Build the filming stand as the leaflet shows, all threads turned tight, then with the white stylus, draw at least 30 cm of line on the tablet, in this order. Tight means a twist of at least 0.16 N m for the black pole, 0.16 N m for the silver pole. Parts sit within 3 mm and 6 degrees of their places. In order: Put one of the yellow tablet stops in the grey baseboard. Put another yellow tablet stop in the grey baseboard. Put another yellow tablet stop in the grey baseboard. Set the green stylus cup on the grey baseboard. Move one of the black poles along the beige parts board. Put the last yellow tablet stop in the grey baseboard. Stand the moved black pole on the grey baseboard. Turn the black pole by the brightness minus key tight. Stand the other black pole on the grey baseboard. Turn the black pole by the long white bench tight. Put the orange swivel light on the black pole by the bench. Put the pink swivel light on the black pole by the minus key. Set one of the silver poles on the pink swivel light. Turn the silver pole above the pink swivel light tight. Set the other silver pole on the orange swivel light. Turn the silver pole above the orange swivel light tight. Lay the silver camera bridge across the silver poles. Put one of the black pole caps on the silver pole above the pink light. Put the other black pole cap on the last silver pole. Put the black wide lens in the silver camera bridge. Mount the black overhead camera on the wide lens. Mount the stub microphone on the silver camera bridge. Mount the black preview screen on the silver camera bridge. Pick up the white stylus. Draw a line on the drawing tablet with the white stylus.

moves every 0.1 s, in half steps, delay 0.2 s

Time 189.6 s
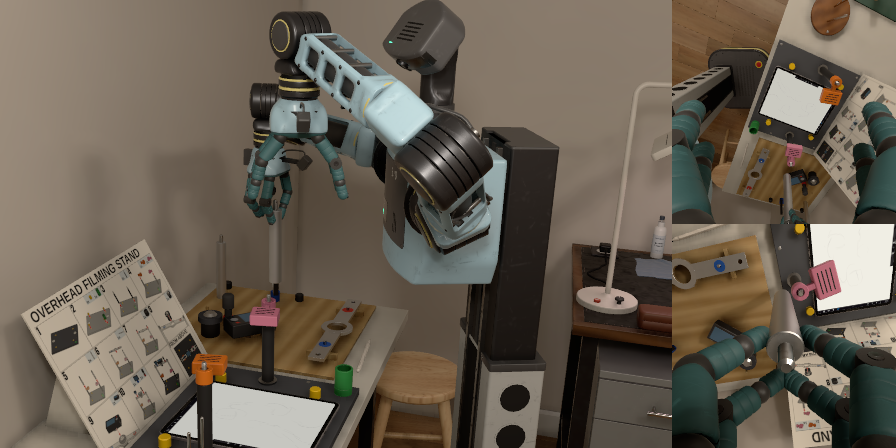C517 R473615634500600500456500410017t518484630i519517631m481505626r481495626e481582706 L490578544500600500401500489112t519566631i519434631m481434631r481566631e537554493

R492506472
R493510478
R496512486
R498512494498500501500
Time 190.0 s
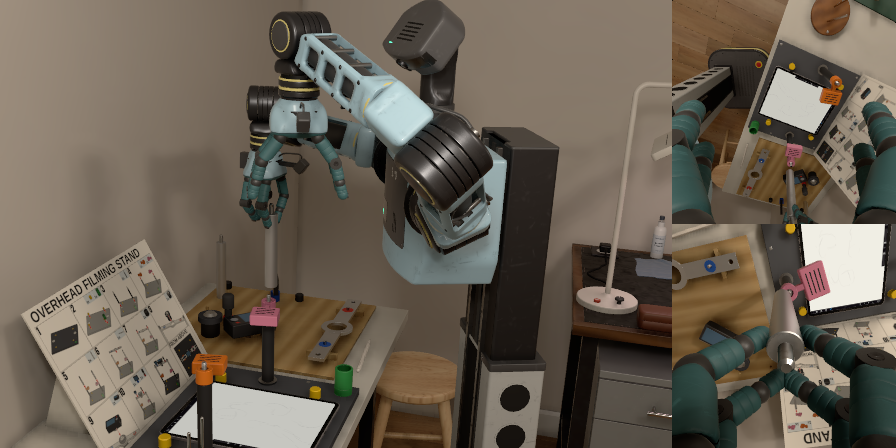C517 R471616630499600499456499410017t518484630i519517631m481505626r481495626e479582704 L490578544500600500401500489112t519566631i519434631m481434631r481566631e537554493

R502512499
R503514501
R504518502
R501518502
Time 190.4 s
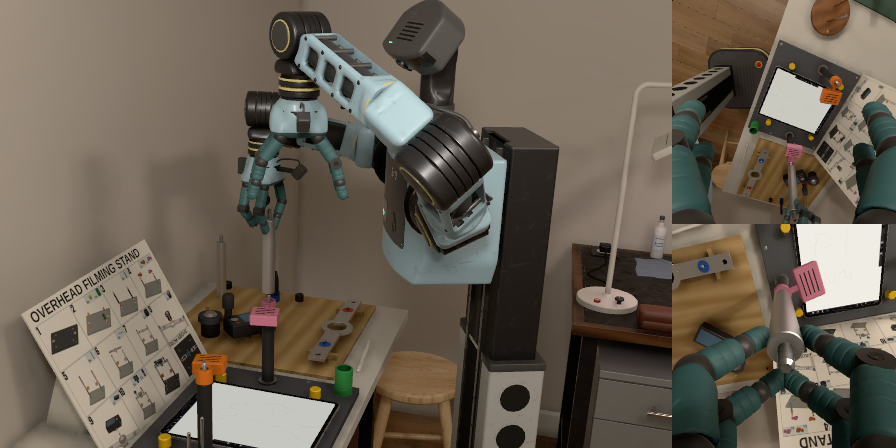C517 R470618628499600498456498410017t518484630i519517631m481505626r481495626e478583702 L490578544500600500401500489112t519566631i519434631m481434631r481566631e537554493

R501518502500502500500
R503512505500518500500
R507506507500542500500
R509506511500578500500t500527486i500457470
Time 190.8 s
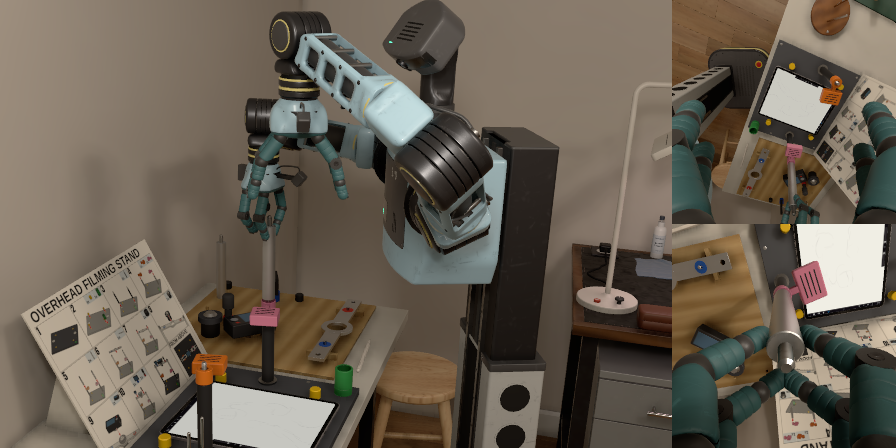C517 R471621628499600498455498411017t518484630i519517631m481505626r481495626e478585703 L490578544500600500401500489112t519566631i519434631m481434631r481566631e537554493

R513506513500610500500e508488512
R518506513500630500500
R521504510500636500500
R523504507500638500500
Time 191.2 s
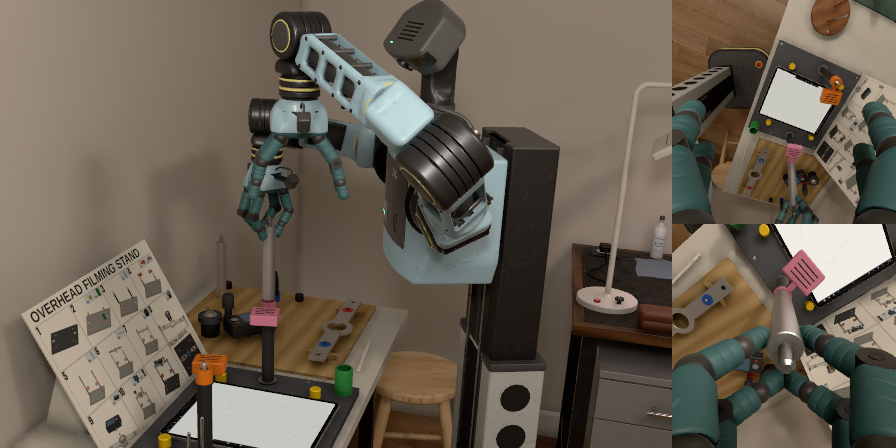C517 R472621629498600499419498442017t518484630i519517631m481505626r481495626e479584704 L490578544500600500401500489112t519566631i519434631m481434631r481566631e537554492

R523504502500638500500
R522504498500640500500e498484494
R522504493500638500500e497478492
R520504490499638498500
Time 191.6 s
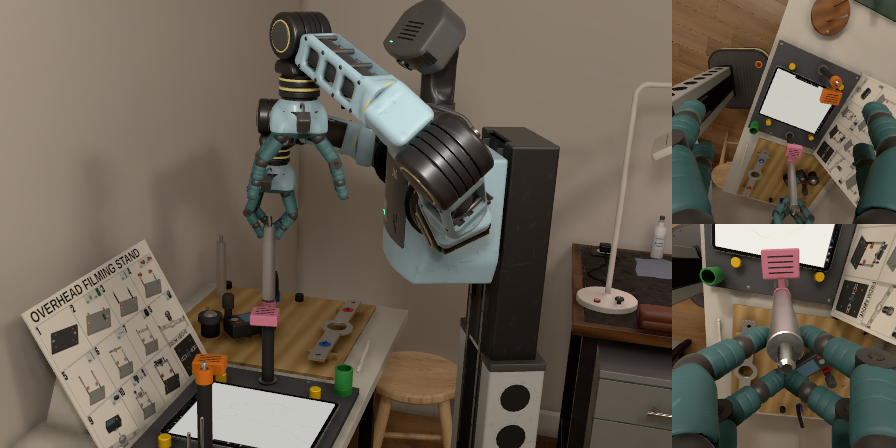C517 R475621630497600500401497510017t518484630i519517631m481505626r481495626e480582705 L490578544500600500401500489112t519566631i519434631m481434631r481566631e537554492

R517504486499638498500
R514504484499640498500
R510504482501640497500
R504504481501640497500
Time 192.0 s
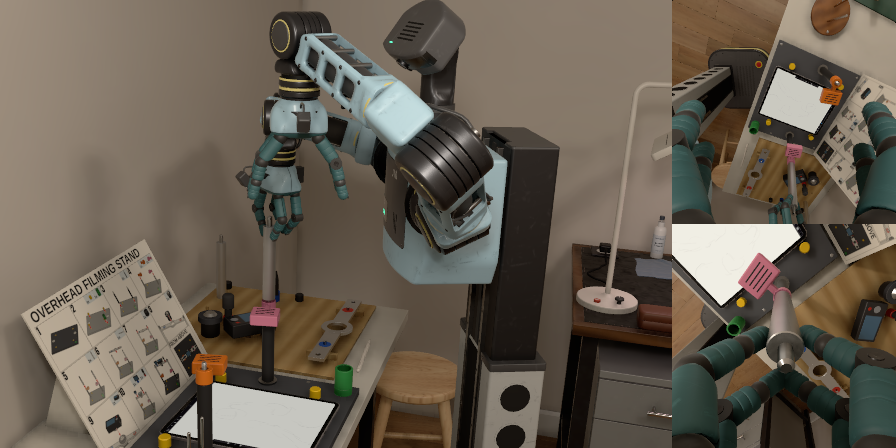C517 R478622628498600501449498586017t518484630i519517631m481505626r481495626e479578703 L490578544500600500401500489112t519566631i519434631m481434631r481566631e537554493

R500504481499638498500e494482480
R495504482500638500500e496478483
R492504484500638500500e499478487
R489504486499638498500e500482488
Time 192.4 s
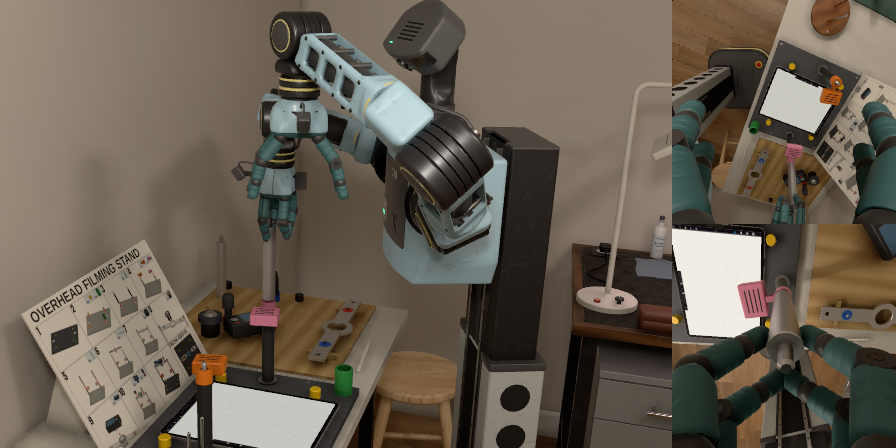C517 R478622624500600502530498596017t518484630i519517631m481505626r481495626e478576700 L490578544500600500401500489112t519566631i519434631m481434631r481566631e537554493

R486504490499640498500e501484494
R484504494499640498500
R482504497500638500500
R481504500498638501500
